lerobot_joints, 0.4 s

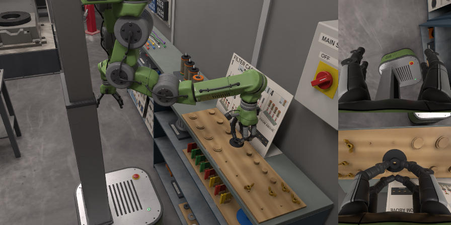R joints 27 -17 73 51 128 136 12, 450 -387 878, 0 -1 -100, 0 100 -1, 19, tips 18 -17 146, 18 18 146, -18 7 143, -18 -6 143. L joints 92 -12 -6 95 28 -92 94, 74 432 607, 0 0 -100, 93 -36 0, 126, tips 18 74 147, 18 -74 147, -18 -74 147, -18 74 147. Torso joints 711. Base. Camera -165 -1128 1622, 31 76 -57, 93 -36 3
{"right_j1.pos": 26.8, "right_j2.pos": -16.9, "right_j3.pos": 73.0, "right_j4.pos": 51.3, "right_j5.pos": 128.1, "right_j6.pos": 136.4, "right_j7.pos": 11.8, "right_grip.pos": 15, "right_thumb_x.pos": 18.4, "right_thumb_y.pos": -16.8, "right_thumb_z.pos": 146.5, "right_index_x.pos": 18.4, "right_index_y.pos": 18.3, "right_index_z.pos": 146.3, "right_middle_x.pos": -18.4, "right_middle_y.pos": 7.3, "right_middle_z.pos": 143.1, "right_ring_x.pos": -18.4, "right_ring_y.pos": -6.0, "right_ring_z.pos": 142.7, "left_j1.pos": 91.9, "left_j2.pos": -12.4, "left_j3.pos": -5.6, "left_j4.pos": 95.1, "left_j5.pos": 27.6, "left_j6.pos": -92.2, "left_j7.pos": 94.2, "left_grip.pos": 100, "left_thumb_x.pos": 18.4, "left_thumb_y.pos": 74.0, "left_thumb_z.pos": 146.6, "left_index_x.pos": 18.4, "left_index_y.pos": -74.1, "left_index_z.pos": 146.5, "left_middle_x.pos": -18.4, "left_middle_y.pos": -74.1, "left_middle_z.pos": 146.5, "left_ring_x.pos": -18.4, "left_ring_y.pos": 74.0, "left_ring_z.pos": 146.6, "t1.pos": 710.8, "forward.pos": 0.0, "left.pos": 0.0, "turn_left.pos": 0.0}

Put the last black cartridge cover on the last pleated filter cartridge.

{"right_j1.pos": 12.4, "right_j2.pos": -21.8, "right_j3.pos": 76.3, "right_j4.pos": 56.1, "right_j5.pos": 123.2, "right_j6.pos": 143.5, "right_j7.pos": 21.0, "right_grip.pos": 3, "right_thumb_x.pos": 18.4, "right_thumb_y.pos": -7.7, "right_thumb_z.pos": 143.3, "right_index_x.pos": 18.4, "right_index_y.pos": 5.5, "right_index_z.pos": 142.0, "right_middle_x.pos": -18.4, "right_middle_y.pos": 4.9, "right_middle_z.pos": 142.3, "right_ring_x.pos": -18.4, "right_ring_y.pos": -3.7, "right_ring_z.pos": 141.7, "left_j1.pos": 91.9, "left_j2.pos": -12.4, "left_j3.pos": -5.6, "left_j4.pos": 95.1, "left_j5.pos": 27.7, "left_j6.pos": -92.2, "left_j7.pos": 94.2, "left_grip.pos": 100, "left_thumb_x.pos": 18.4, "left_thumb_y.pos": 74.0, "left_thumb_z.pos": 146.6, "left_index_x.pos": 18.4, "left_index_y.pos": -74.1, "left_index_z.pos": 146.5, "left_middle_x.pos": -18.4, "left_middle_y.pos": -74.1, "left_middle_z.pos": 146.5, "left_ring_x.pos": -18.4, "left_ring_y.pos": 74.1, "left_ring_z.pos": 146.5, "t1.pos": 710.8, "forward.pos": 0.0, "left.pos": 0.0, "turn_left.pos": 0.0}
